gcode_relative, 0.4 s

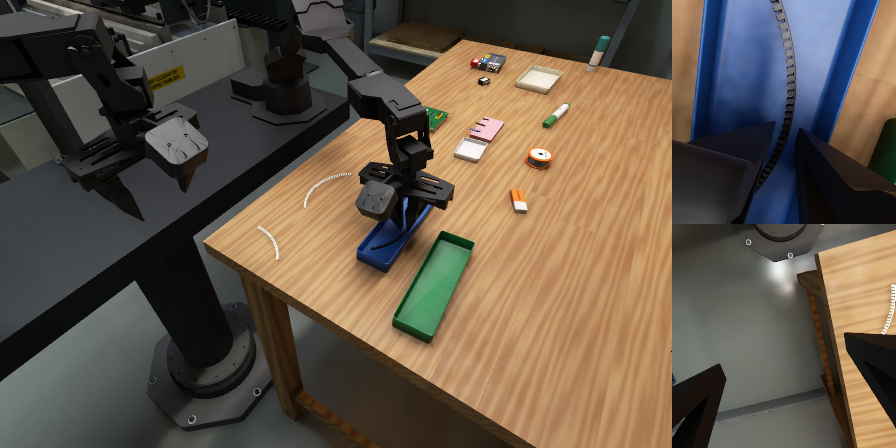R 337 -85 168, -4 3 -100, 1 100 2, 66. L 567 192 22, 9 2 -100, 100 1 9, 13. Camera 750 -260 493, -42 58 -70, 82 58 -2

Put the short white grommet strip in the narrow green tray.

T1 G91 G1 X-25.4 Y-33.8 Z8.3 A0.1 B-0.1 C-0.1 S66.0
T2 G91 G1 X-11.0 Y-6.8 Z45.4 A-2.1 B-0.3 C10.5 S19.8
